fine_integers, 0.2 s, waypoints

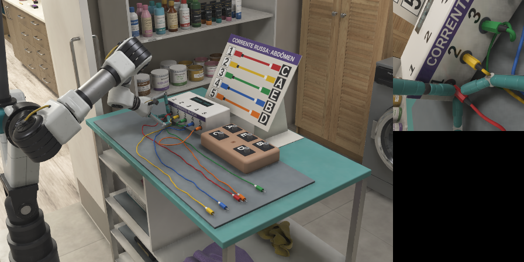R 700 166 29, 84 7 -55, -54 -4 -84, 10, tips 0 -12 164, 10 5 166, -11 5 166. Base. Camera -175 -1384 832, 49 75 -44, 83 -56 -4
69994,16628,2881,-16735,15440,-8369,1037,0,-1188,16435,978,511,16594,-1079,488,16637,0,0,0

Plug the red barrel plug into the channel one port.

70510,16727,3855,-15632,14459,-9244,21,0,-652,16099,-162,-111,16015,222,-132,15975,9,-6,0
